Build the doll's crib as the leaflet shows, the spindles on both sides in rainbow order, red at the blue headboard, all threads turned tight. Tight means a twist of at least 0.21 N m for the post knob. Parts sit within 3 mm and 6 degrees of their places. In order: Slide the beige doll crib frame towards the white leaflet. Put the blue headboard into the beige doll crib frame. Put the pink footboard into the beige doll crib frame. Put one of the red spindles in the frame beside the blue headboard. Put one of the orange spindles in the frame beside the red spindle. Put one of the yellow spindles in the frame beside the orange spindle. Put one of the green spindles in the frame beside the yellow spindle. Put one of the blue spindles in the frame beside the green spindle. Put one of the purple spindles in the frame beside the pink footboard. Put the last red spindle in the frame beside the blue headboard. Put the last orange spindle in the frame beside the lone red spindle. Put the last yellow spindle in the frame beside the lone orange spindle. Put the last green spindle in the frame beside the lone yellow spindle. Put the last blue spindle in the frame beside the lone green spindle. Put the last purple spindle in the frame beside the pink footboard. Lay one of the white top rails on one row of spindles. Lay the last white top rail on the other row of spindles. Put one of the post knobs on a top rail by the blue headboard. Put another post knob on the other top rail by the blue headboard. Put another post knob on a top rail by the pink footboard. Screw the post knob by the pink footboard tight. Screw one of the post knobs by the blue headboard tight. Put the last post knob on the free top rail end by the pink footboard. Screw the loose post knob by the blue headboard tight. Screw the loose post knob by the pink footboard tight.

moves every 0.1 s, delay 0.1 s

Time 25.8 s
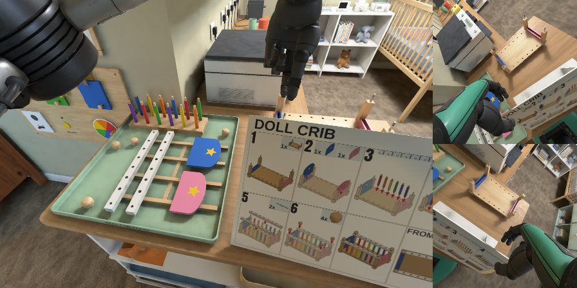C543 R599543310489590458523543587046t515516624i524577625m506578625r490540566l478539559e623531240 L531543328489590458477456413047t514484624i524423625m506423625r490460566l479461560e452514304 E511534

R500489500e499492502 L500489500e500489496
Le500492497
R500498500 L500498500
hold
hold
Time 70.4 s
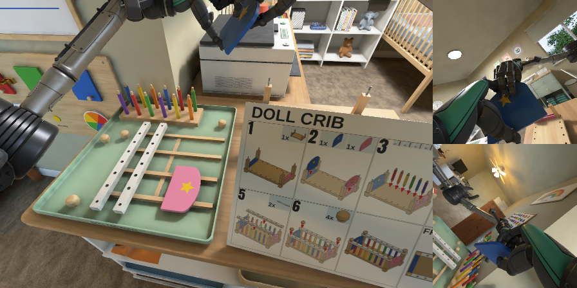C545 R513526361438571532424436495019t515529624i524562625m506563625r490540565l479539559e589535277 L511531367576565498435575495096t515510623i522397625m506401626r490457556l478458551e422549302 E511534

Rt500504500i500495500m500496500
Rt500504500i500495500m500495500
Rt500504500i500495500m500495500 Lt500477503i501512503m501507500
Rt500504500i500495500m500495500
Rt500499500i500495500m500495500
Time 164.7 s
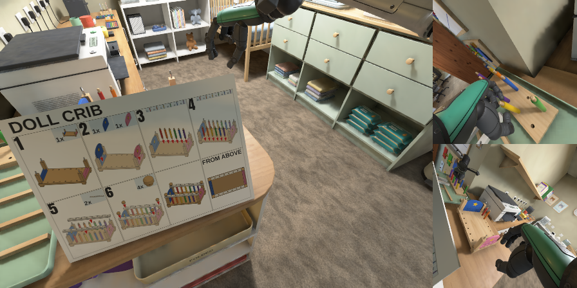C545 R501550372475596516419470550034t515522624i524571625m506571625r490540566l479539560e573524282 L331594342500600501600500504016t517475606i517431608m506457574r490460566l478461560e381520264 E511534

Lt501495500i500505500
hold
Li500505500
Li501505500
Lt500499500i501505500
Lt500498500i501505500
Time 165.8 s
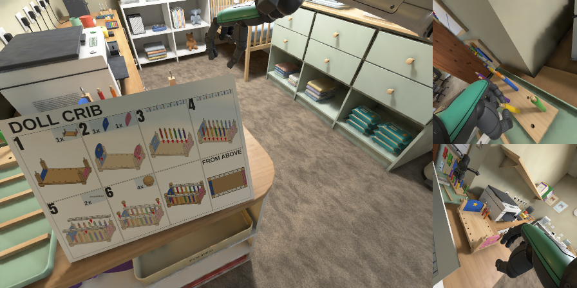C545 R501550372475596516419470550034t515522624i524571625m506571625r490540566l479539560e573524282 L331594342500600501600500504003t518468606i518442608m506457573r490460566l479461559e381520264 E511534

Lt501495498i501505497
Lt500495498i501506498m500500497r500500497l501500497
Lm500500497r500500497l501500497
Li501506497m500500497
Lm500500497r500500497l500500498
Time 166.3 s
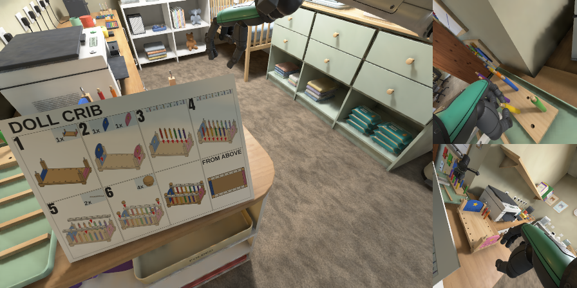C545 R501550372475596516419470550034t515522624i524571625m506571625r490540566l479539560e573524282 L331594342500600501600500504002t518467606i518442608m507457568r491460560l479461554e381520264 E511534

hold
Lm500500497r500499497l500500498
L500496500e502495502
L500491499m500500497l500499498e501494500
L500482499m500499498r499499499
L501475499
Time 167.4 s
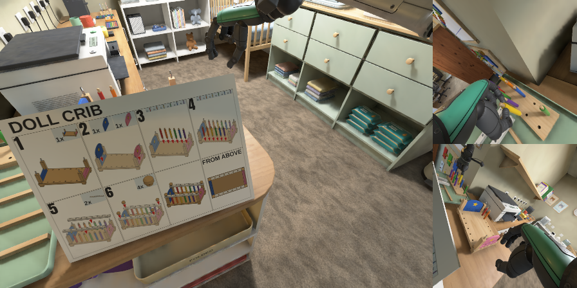C545 R501550372475596516419470550034t515522624i524571625m506571625r490540566l479539560e573524282 L331570342500600501600500504003t518466606i518442608m507455563r490458556l478459551e382510261 E511534

L530467521499514500500
L538481527500517500500
L541490529500518500500
L543496530500519500500e509491508
L543496530500519500500e510491510
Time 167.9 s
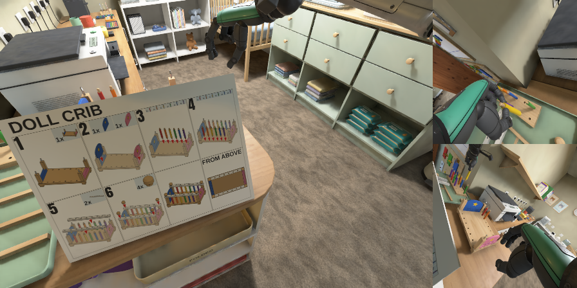C545 R501550372475596516419471550034t515522624i524571625m506571625r490540566l479539560e573524282 L347558353500600500598500479003t518466606i518442608m507455562r490458556l478459551e386504263 E511534

L542495530501519500500e509493510
L542496530501519499500e509495511
L542496529501519500500
L542496529500519500500
L542495530501519500500
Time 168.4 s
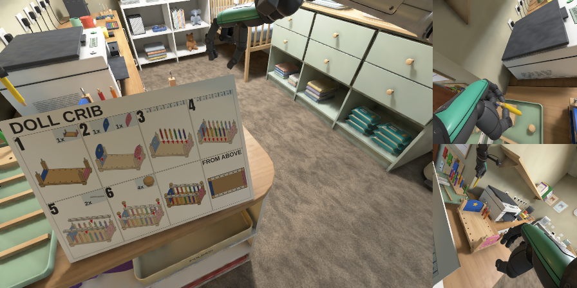C545 R501551373475596516419471550034t515522624i524571625m506571625r490540566l479539560e573524282 L369556368499600500585500448003t518466606i518442608m507455562r490458556l478459551e392502270 E511534

L542496530501519500500
L542496530501519500500
L542495529500519500500
L542495529500519500500
L542496530501519500500
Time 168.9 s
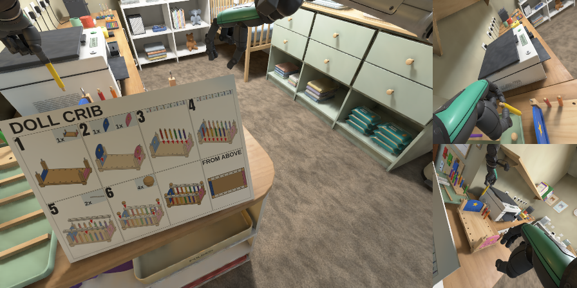C545 R501551373475596516419471550034t515522624i524571625m506571625r490540566l479539560e573524282 L390555383499600499564500423003t518466606i518442608m507455562r490458556l478459551e400501280 E511534

L541496530501519500500
L541497529501519500500
L541501529501518500500
L539509528501517500500
L530526522501514500500
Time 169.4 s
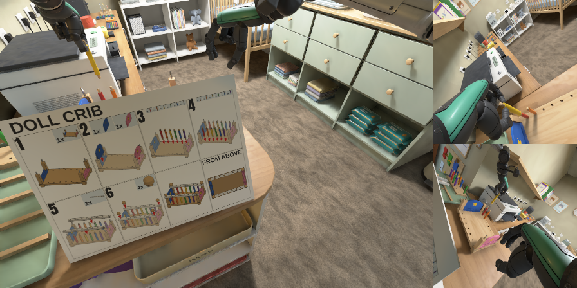C545 R501551373475596516419471550034t515522624i524571625m506571625r490540566l479539560e573524282 L411555398500600500535500406003t518466606i518442608m507455562r490458556l478459551e412506292 E511534

L519542515501509500500
L508551507
L501550502
L499543500
L499534499
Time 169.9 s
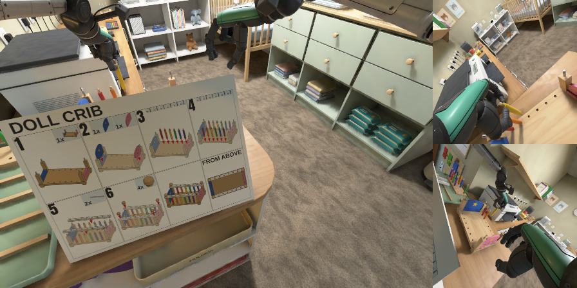C545 R501551373475596516419471550034t515522624i524571625m506571625r490540566l479539560e573524282 L419576403500600500525500403003t518466606i518442608m507455562r490458556l478459551e413515296 E511534

L500523500500501500500
L500514500
L500507500
hold
L500501499
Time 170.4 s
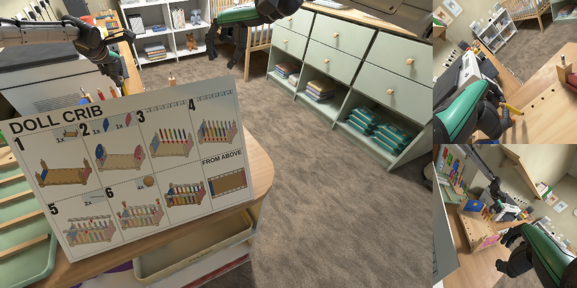C545 R501551373475596516419471550034t515522624i524571625m506571625r490540566l479539560e573524282 L419585404500600500524500403003t518466606i518442608m507455562r490458556l478459551e413518297 E511534

hold
Lt500497499i502507496r500499500
hold
hold
L499501500502500499500
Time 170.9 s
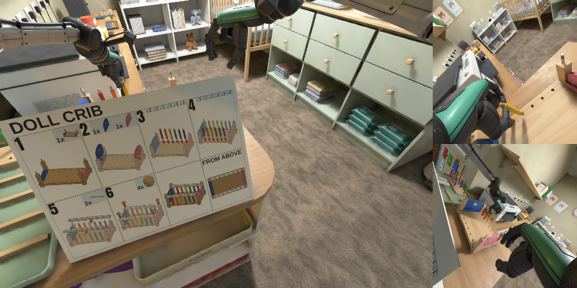C545 R501551373475596516419470550034t515522624i524571625m506571625r490540566l479539560e573524282 L419586404500600500524500403003t518466606i520443608m507455562r490457556l478459551e413518297 E511534

L499503500503500498500
L499504500
L500502500502500499500
L500501500
hold
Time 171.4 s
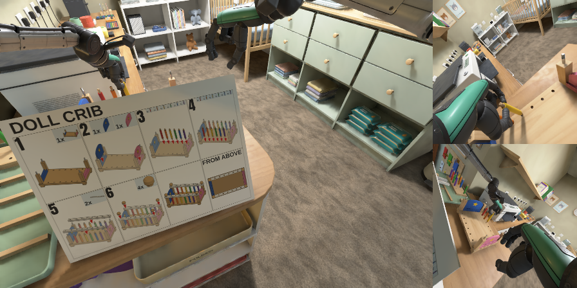C545 R501551373475596516419471550034t515522624i524571625m506571625r490540566l479539560e573524282 L418587404502600504524503403003t518466606i520443608m507455562r490457556l478459551e412518296 E511534

hold
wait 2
L499499499
L498498499
L498498499
hold
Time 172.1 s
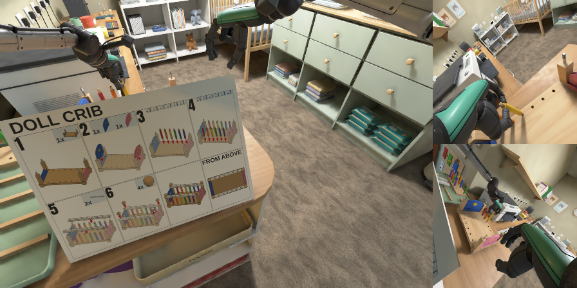C545 R501551373475596516419470550034t515522624i524571625m506571625r490540566l479539560e573524282 L418587404502600504524503403003t518466606i520443608m507455562r490457556l478459551e411518296 E511534

hold
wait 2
L501500500499500501500
L502500500499500502500
L502501500499500502500
L501502500
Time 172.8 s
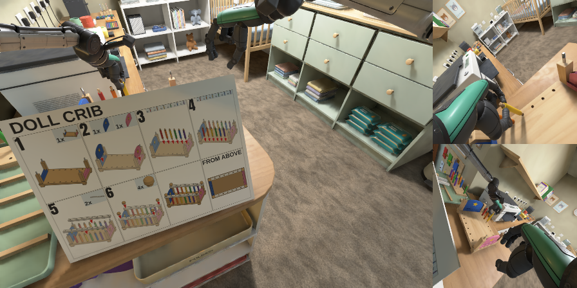C545 R501551373475596516419471550034t515522624i524571625m506571625r490540566l479539560e573524282 L418587404500600503524502403003t518466606i520443608m507455562r490457556l478459551e412518297 E511534

L500504500
L500504500
L500504500
L501504500
hold
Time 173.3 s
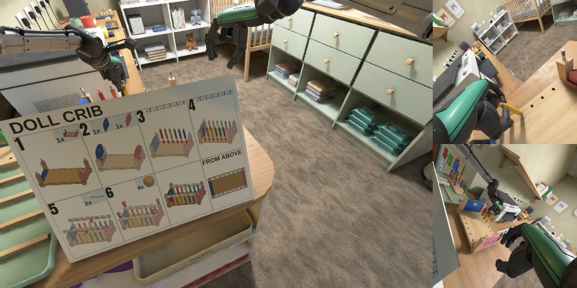C545 R501551373475596516419470550034t515522624i524571625m506571625r490540566l479539560e573524282 L418589404500600502524502403003t518466606i520443608m507455562r490457556l478459551e413519297 E511534

L500502499
hold
hold
L500499500
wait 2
L500502500
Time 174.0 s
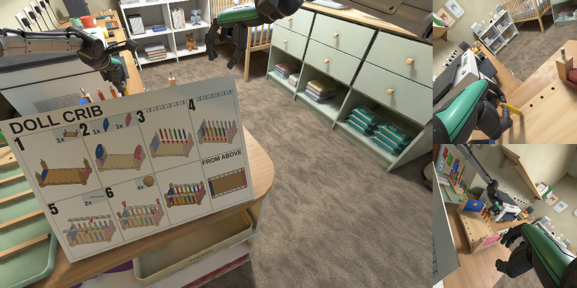C545 R501551373475596516419470550034t515522624i524571625m506571625r490540566l479539560e573524282 L418590404500600502524502403003t518466606i520443608m507455562r490457556l478459551e413519297 E511534

L500504500
L500505500
L500504500
L500503499
hold
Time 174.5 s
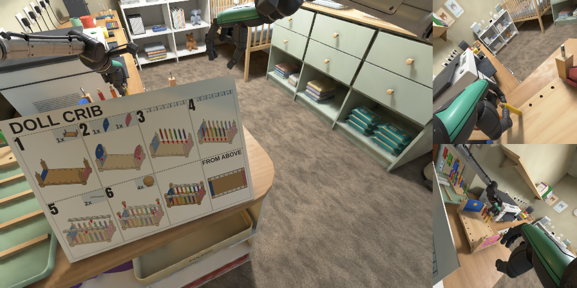C545 R501551373475596516419471550034t515522624i524571625m506571625r490540566l479539560e573524282 L418592404500600502524502403003t518466606i520443608m507455562r490457556l478459551e413520298 E511534

L500501500
hold
hold
Lt501496499
hold
hold
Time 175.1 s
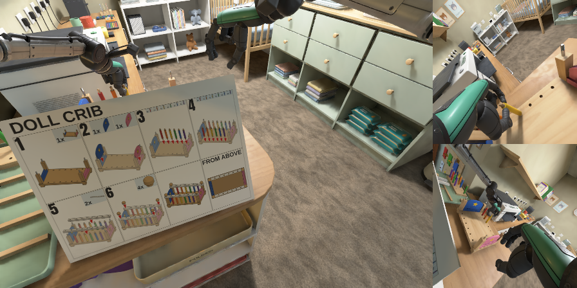C545 R501551373475596516419470550034t515522624i524571625m506571625r490540566l479539560e573524282 L418592404500600502524502403003t518466606i520443608m507455562r490457556l478459551e413521298 E511534

Lt501498499i500503498
Lt499500500i500500501
Lt500501500i500499500
Lt500502500i500499500
Lt500503500i500498499
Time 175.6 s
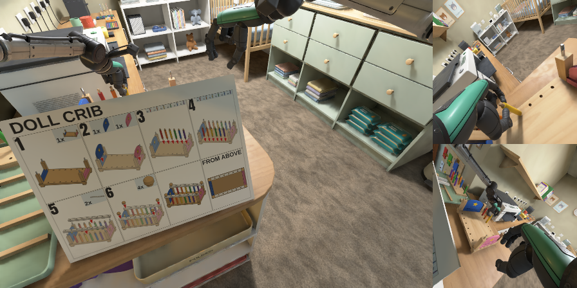C545 R501551373475596516419470550034t515522624i524571625m506571625r490540566l479539560e573524282 L418592404500600502524502403004t518467606i519441609m507455562r490457556l478459551e413521298 E511534

Lt500504501i500497500
Lt499508501i499490500m500501504r500502503l500500502
Lt499506501i498491500m500502507r500503504l500501503
Lt499503499m500502507r500502506l501502506
Lt500500499m500500506l500501504
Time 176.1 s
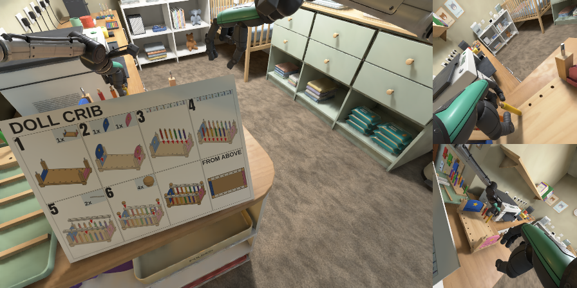C545 R501551373475596516419470550034t515522624i524571625m506571625r490540566l479539560e573524282 L418593404500600502524502403017t517476607i518431608m507457569r490460560l478460554e413521298 E511534

Lm500500505l500500503
Lr500500502l500500502
Lr500500502
Lr500500502l500500502
L500487499r500500502
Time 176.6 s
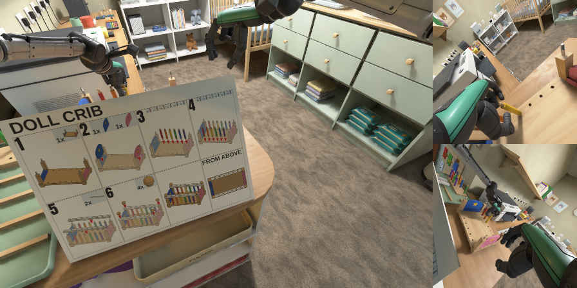C545 R501551373475596516419470550034t515522624i524571625m506571625r490540566l479539560e573524282 L418593404500600502524502403017t517475606i517431608m507457574r490460565l478460558e413521298 E511534

L500467499l501500501
L496452497500498500500
L489452492499495500500
L476465486499491500500
L463482479499487499500
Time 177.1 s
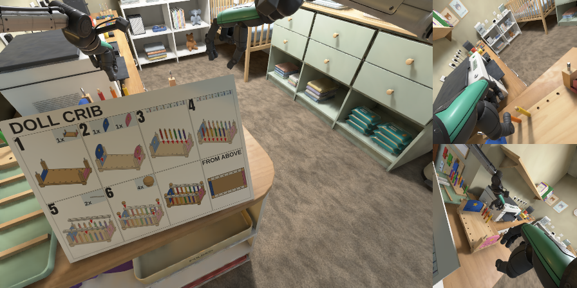C545 R501551373475596516419470550034t515522624i524571625m506571625r490540566l479539560e573524282 L412573400499600502532502405017t517475606i517430608m507457574r490460566l479460559e409512293 E511534

L455496474499483499500e480486481
L452501473500482499500
L453501473500482500500
L452501473499482500500
L452502473499482500500
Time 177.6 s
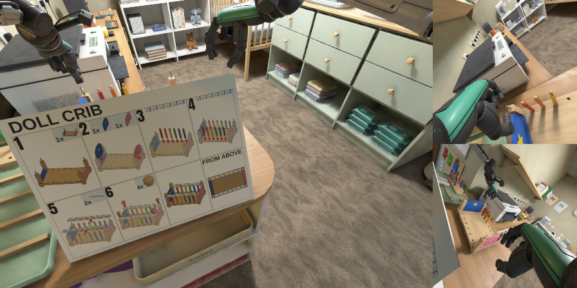C545 R501550372475596516419470550034t515522624i524571625m506571625r490540566l479539560e573524282 L390573388500600502557502418017t517475606i517431608m507457574r490460566l479460559e399507283 E511534

L452503473499482500500
L453502473499482499500
L453501473499482499500
L452501472499482500500
L452502472499482500500
